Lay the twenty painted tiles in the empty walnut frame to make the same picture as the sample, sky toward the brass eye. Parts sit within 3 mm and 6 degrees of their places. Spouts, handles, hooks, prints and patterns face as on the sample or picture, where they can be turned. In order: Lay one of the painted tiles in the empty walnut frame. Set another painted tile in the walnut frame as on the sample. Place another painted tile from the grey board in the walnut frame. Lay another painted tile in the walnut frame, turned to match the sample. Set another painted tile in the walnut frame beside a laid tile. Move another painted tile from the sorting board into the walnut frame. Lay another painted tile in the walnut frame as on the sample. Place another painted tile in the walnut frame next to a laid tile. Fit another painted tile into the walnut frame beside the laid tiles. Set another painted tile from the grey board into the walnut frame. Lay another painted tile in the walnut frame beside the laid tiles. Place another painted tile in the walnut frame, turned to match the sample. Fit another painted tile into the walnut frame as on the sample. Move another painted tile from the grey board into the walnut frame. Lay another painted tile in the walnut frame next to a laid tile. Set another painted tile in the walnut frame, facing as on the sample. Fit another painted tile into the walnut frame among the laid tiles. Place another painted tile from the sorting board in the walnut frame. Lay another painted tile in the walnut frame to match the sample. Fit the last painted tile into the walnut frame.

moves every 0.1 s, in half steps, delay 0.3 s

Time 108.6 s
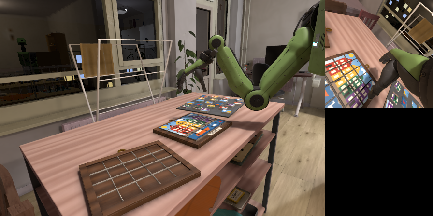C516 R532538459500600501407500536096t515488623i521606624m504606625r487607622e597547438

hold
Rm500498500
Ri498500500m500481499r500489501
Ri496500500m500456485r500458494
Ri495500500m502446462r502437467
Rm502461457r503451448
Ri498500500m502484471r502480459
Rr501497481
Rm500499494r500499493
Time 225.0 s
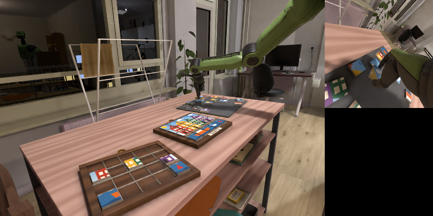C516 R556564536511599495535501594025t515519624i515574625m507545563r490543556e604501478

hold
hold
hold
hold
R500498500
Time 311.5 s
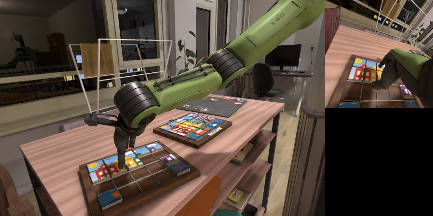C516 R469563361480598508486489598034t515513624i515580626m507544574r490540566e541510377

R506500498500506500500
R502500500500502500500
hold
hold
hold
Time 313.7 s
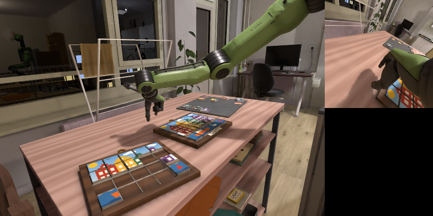C516 R492564464489598519555490583034t515513624i515580626m507544574r490540566e557510436

B500500430
B500500437
B500500444
B500500452
R500498498 B500500461
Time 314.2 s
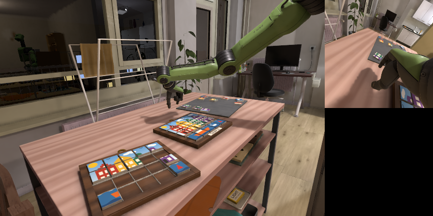C516 R518564501494598521573490567034t515513624i515580626m507544574r490540566e576510460

R500498496 B500500471
R498500496500498500500 B500500481
B500500491
R500500498
R500498498
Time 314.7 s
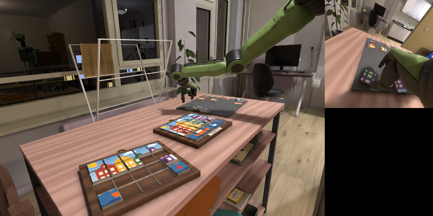C516 R537564519497598521582491556034t515513624i515580626m507544574r490540566e587510470

hold
hold
R492504503498498502500
R482510507496496506500
R475520508497494508500
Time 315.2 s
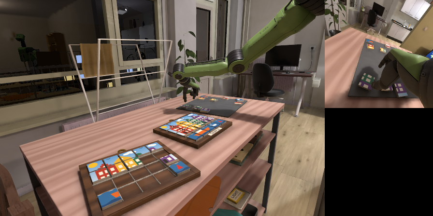C516 R539564520497598521583491556034t515513624i515580626m507544574r490540566e588510470

R475530508497494510500
R484536505497496508500
R494538502496498506500
R498528500498498504500
R500516500
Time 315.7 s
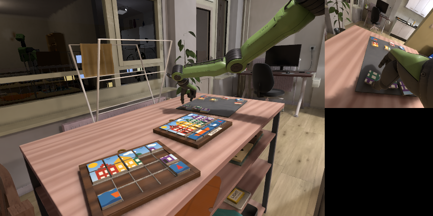C516 R533569522490598518581498559034t515513624i515580626m507544574r490540566e584509468

hold
R500502500
Rt500504500i500495500
Rt500511500i500489500
Rt500505500i501495500
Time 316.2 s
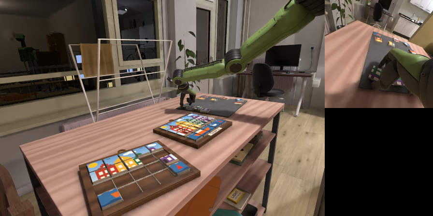C516 R533575522487598517580500560034t515513624i515580626m507544574r490540566e583509467

R500500500t500509499i501492499m500500498r500501498
Rt501511498i502489498m500500497r500500497
Rm500500497r500500497
Rt501512498i501487497m500500497r500500497
Rm500500497r500500497
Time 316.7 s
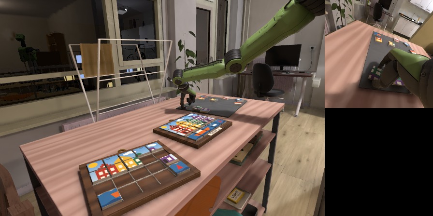C516 R533575522487598517580500560026t515519625i515574626m507544573r490541564e583509467

Rm500500497r500500497
Rt501513498m500500497r500501497
hold
R500494498m500500497r500501498
R500484498
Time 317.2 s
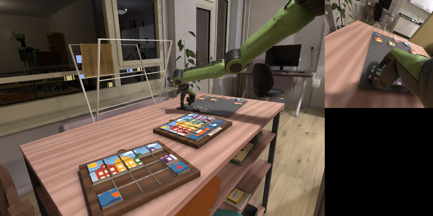C516 R533575522487598517580500560025t515519624i515573625m507544568r490541559e583509467

R500470500502500498500m500501497r500501498
R500458502504498496500
R498460506506490498500
R495474508508480501500
R492488507510470503500
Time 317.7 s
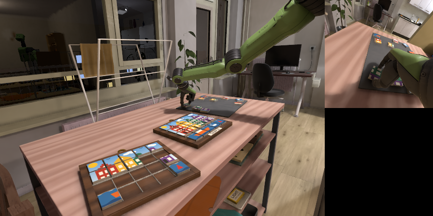C516 R533571522489598518580499560025t515519625i515573625m507545563r490542556e585509468

R492494507512464503500
R492496503512462503500
R492498499510462503500
R494498494510462503500
R493498492510462503500
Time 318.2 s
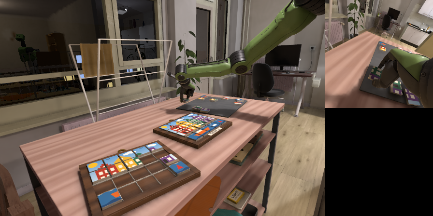C516 R531565524481595523561493579025t515519625i515573625m507545563r490543556e595512473

R495498490510462503500
R497498490510462503500
R497498488508462503500
R497498486508462501500
R499498486508460501500
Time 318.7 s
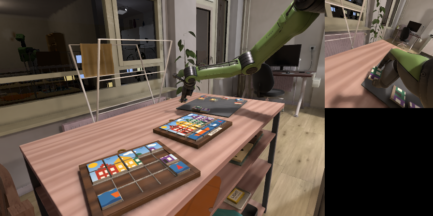C516 R529565522472593524534486593025t515519625i515573625m507545563r490543556e609512479

R499498486508460501500
R499500484506460502500
R499500484504462500500
R499500484504462500500
R499498482504460500500
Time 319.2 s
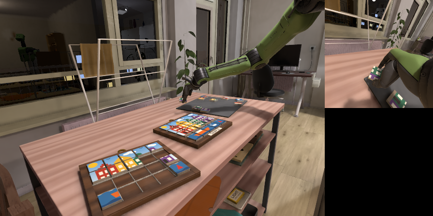C516 R528564519462591519499479598025t515519625i515573625m507545563r490543556e620506487

R499500482502460498500
R499500484502460498500
R499500484502460496500
R501500484500460496500
R501500484500460494500
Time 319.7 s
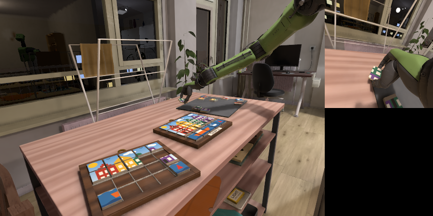C516 R528564514458591508464476590025t515519625i515573625m507545563r490543556e625495494

R503498484500462494500
R505498484497462492500
R505498486497460492500
R507498485497460490500
R511500485495462490500
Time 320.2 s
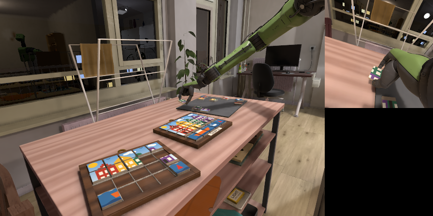C516 R528564509463593493433479571025t515519625i515573625m507545563r490543556e624483498

R515500485495462490500
R519500487495462490500
R523500488495462488500
R527500488495464488500
R525500490497470490500
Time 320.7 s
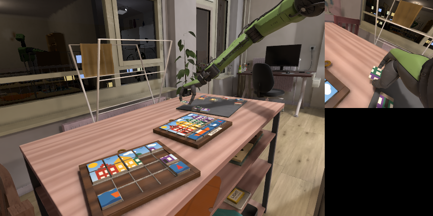C516 R532564505478595478409488540025t515519625i515573625m507545563r490543556e619473500

R520500495497480492500
R512500497498490496500
R504498498498496498500
hold
hold
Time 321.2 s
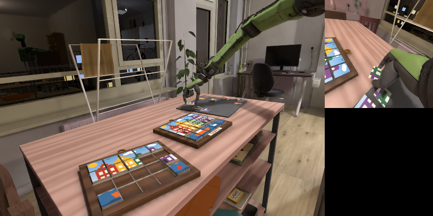C516 R538564503491595471402496519025t515519625i515573625m507545563r490543556e616468501

R500500500
hold
hold
R502500500
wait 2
R500500500
hold
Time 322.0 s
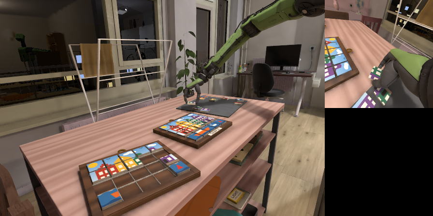C516 R539564502492595471402497518025t515519625i515573625m507545563r490543556e616468501

hold
B500500505
B500500515
B500500528
B500500539
R498498496 B500500548
R498498496 B500500557
B500500565
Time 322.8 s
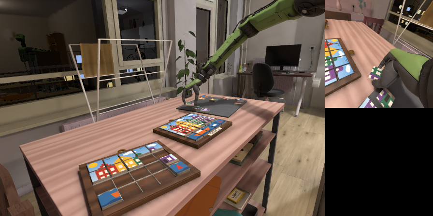C516 R530564494493595470401497511025t515519625i515573625m507545563r490543556e607468498

B500500571
B500500575
B500500579
R500498498 B500500581
B500500581
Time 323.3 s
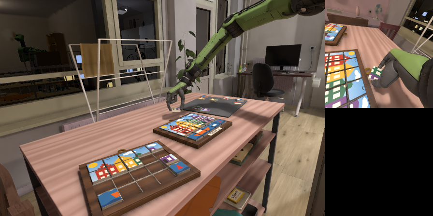C516 R506564461501595469401497487025t515519625i515573625m507545563r490543556e580468483

B500500580
B500500576
R502500500500500502500 B500500572
B500500565
B500500558
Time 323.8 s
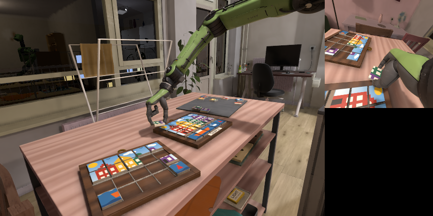C516 R489564419509595471408497461025t515519625i515573625m507545563r490543556e553468457

B500500549
R500498502 B500500539
B500500528
B500500517
R500500504 B500500507
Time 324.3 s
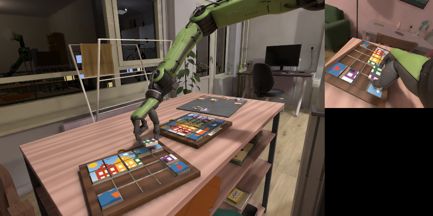C516 R485564382515595473418497442025t515519625i515573625m507545563r490543556e539468436

hold
hold
hold
hold
R500500502
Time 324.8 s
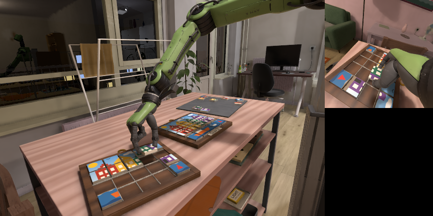C516 R484564375516595474421496439025t515519625i515573625m507545563r490543556e537469432

R500504504500500502500
R502512504501504508500
R502520504501506512500
R504524504503510514500
R502524502503512514500
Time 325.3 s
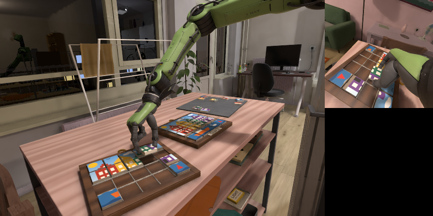C516 R484566376513596474420495440025t515519625i515573625m507545563r490543556e538470433

R502518498501508512500
R502512498501506508500
hold
hold
hold
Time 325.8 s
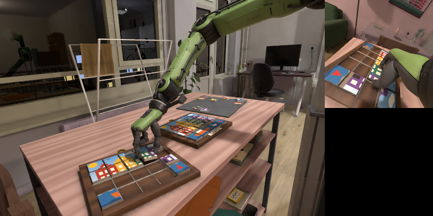C516 R484571377501597475417487446025t515519625i515573625m507545563r490543556e544478437

R500500500
Rt501510498i501492499
Rt500503500i500497500
Rt500499500i500501500
Rt500498500i500502500
Rt500497500i500503500
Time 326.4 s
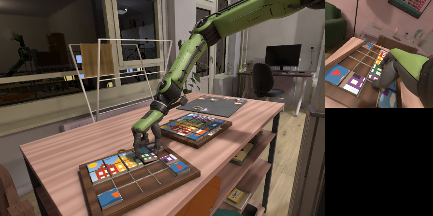C516 R484571377501597475417487446026t515519624i515574625m507545563r490543556e544479438

Rt500496500i500504500
Rt500496500i500504500m500499505r500499504
Rm500499506r500499505
Rt500499500m500500506r500499505
Rm500500506r500499505
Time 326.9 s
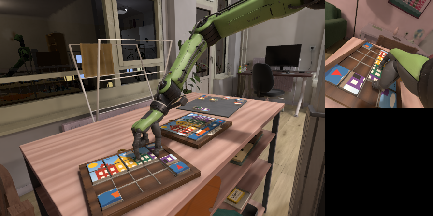C516 R484571377501597475417486446033t515514625i515579625m507545564r490542557e544479438

Rm500499505r500499505
hold
hold
Rm499500501
hold
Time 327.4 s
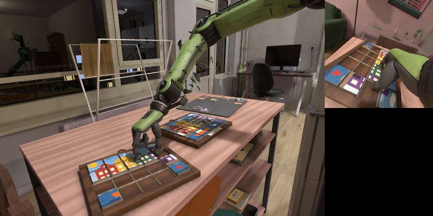C516 R484571377501597475417487446034t515513625i515580625m506543574r490540566e544479438

R502498498
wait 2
R500500500
hold
R500498500
R500490500e500490500
R500474500e500476500
R502458500e498458498
R502446500e494444496
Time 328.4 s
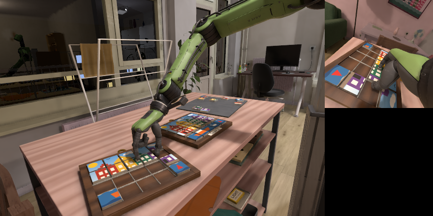C516 R484570376501597475417487446034t515513625i515580625m506543574r490540566e544478437

R502442500e490438495
R502446502500500502500e494444496
R504450502e498452498
R504456502e502460502
R504466502e510474505
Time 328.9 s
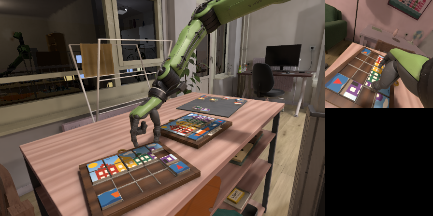C516 R484558376501597476417488446034t515513625i515580625m506543574r490540566e542464437

hold
hold
R498500500
hold
hold
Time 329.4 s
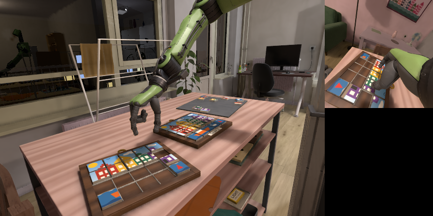C516 R485551376500597475417486446034t515513625i515580625m506543574r490540566e544459438

hold
B500500495
B500500486
B500500474
R500500502 B500500463
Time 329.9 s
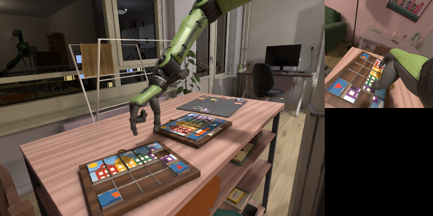C516 R485551377500597475417486446034t515513625i515580625m506543574r490540566e544458438

R500500504 B500500453
B500500445
B500500438
R500500500 B500500431
B500500426
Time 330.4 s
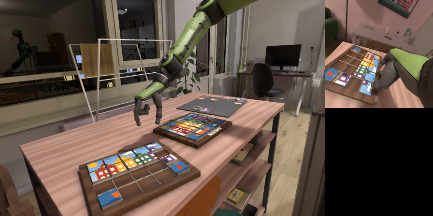C516 R486551401497597476410486459034t515513625i515580625m506543574r490540566e554458453

B500500421
R502500500 B500500419
B500500418
B500500419
B500500420
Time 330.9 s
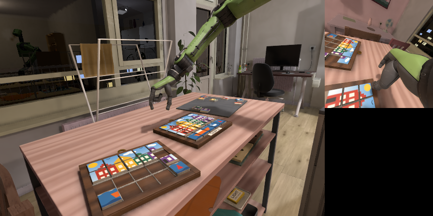C516 R501551451489597478402486488034t515513625i515580625m506543574r490540566e578459477

B500500424
B500500429
B500500434
B500500441
B500500450
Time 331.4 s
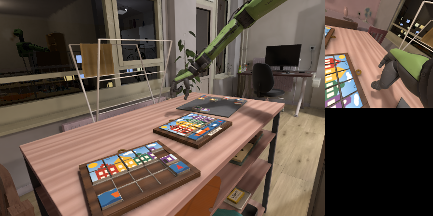C516 R527551491483597481402486516034t515513625i515580625m506543574r490540566e609459495

R498498498 B500500460
B500500470
B500500480
R498500498 B500500491
R498500496
